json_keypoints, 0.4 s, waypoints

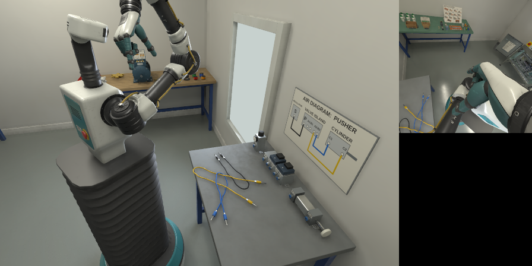R 88 -217 721, 19 -28 -94, -96 -27 -12, 72, tips 15 -12 123, 15 106 124, 6 44 75, -10 40 66, -22 39 60. Base. Camera -303 -808 892, 62 56 -55, 66 -75 -1
{"arm": {"points": [64.8, -183.2, 834.0, 132.0, -204.6, 726.6, 44.0, -229.0, 715.8], "thumb": [15.1, -12.3, 123.0], "index": [15.5, 105.5, 123.8], "middle": [5.9, 43.8, 74.7], "ring": [-10.2, 40.2, 66.5], "little": [-21.6, 39.1, 60.1]}, "base": [0.0, 0.0, 0.000]}

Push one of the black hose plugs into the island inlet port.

{"arm": {"points": [65.7, -182.0, 834.5, 132.8, -203.5, 727.1, 45.2, -227.9, 716.2], "thumb": [14.9, -12.0, 123.1], "index": [15.7, 105.6, 124.2], "middle": [5.8, 43.1, 75.3], "ring": [-10.2, 40.4, 66.7], "little": [-21.4, 39.1, 60.1]}, "base": [78.9, 23.3, 0.138]}
